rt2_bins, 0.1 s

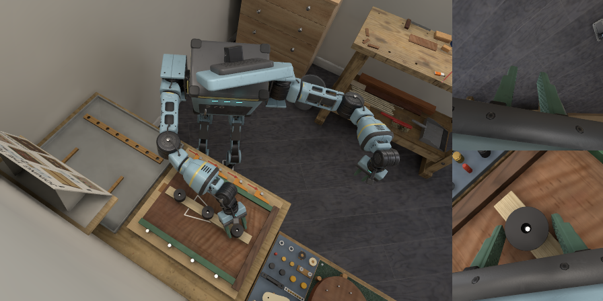R 691 59 78, 51 29 -81, 49 -87 0, 68. L 449 632 157, -5 5 -100, -69 -73 0, 30. Base. Camera 938 -92 1267, -47 8 -88, 0 100 9

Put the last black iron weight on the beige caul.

0 127 128 130 128 128 128 98 128 128 128 128 128 128 185 128 128 128
